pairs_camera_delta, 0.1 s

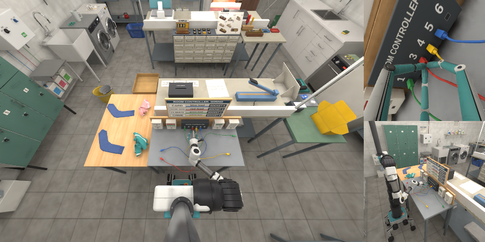R 107 100 1224, 0 -58 81, 0 81 58, 1, tips 0 -1 196, 7 9 198, -6 5 198. Base. Head 0 60. Camera 2020, 0 -50 -87

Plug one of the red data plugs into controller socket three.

position x=+2 y=-5 z=+3 rotation rx=+0.8 ry=+0.2 rz=+0.2 grip=+28 thumb thumb_x=+0 thumb_y=+16 thumb_z=-6 index index_x=-27 index_y=-21 index_z=-13 middle middle_x=+27 middle_y=-17 middle_z=-14 | base forward=+0 left=+0 turn_left=+0.0
